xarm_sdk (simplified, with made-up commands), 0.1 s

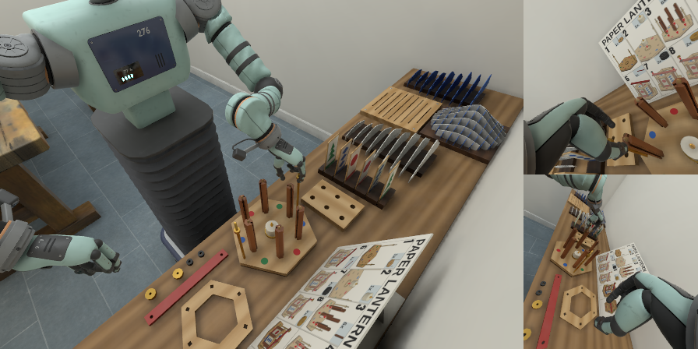R 460 -318 291, 0 0 -100, 64 77 0, 16, tips 13 20 104, 13 60 105, 5 36 62. L 504 102 194, 2 3 -100, -88 -48 -3, 17, tips 13 -19 105, 13 -61 106, 5 -36 63. Base. Camera 785 -234 689, -51 44 -74, 70 71 -7
right.set_servo_cartesian([459.6, -318.1, 290.7, 179.9, -0.2, 140.0])
right.set_gripper_position(166)
right.move_thumb(12.6, 19.5, 104.5)
right.move_index(12.9, 59.6, 105.1)
right.move_middle(5.4, 36.2, 61.9)
left.set_servo_cartesian([503.5, 102.4, 194.0, -178.3, 0.9, -61.4])
left.set_gripper_position(179)
left.move_thumb(13.2, -18.9, 104.8)
left.move_index(13.1, -60.7, 105.7)
left.move_middle(5.4, -36.3, 62.9)
base.move(0.0, 0.0, 0.0)

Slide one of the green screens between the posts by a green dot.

right.set_servo_cartesian([459.6, -318.3, 290.6, 179.9, -0.2, 140.0])
right.move_thumb(12.5, 18.8, 104.5)
right.move_index(12.8, 59.6, 105.5)
right.move_middle(5.4, 36.4, 61.9)
left.set_servo_cartesian([503.5, 102.2, 193.8, -178.3, 0.9, -61.4])
left.set_gripper_position(537)
left.move_thumb(12.6, 2.5, 104.9)
left.move_index(14.6, -82.1, 105.3)
left.move_middle(3.3, -59.2, 96.9)
